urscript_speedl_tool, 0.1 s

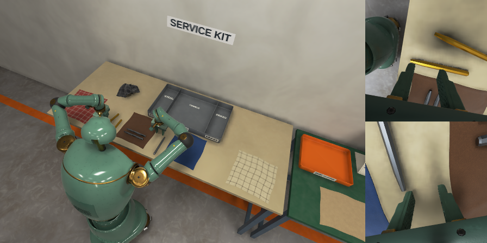R -82 1248 879, 0 100 -1, -93 0 38, 38. L -464 1170 902, 0 100 1, 38 -1 93, 36. Base. Camera 1287, 5 78 62, 100 -7 0

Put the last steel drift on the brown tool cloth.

speedl(in_tool([0.120, -0.054, 0.017, 0.00, 0.02, 0.17]), a=5) # right
rq_move(166) # right
speedl(in_tool([0.000, 0.000, 0.000, 0.00, 0.00, 0.00]), a=5) # left
rq_move(171) # left
set_base([0.000, 0.000, 0.00])
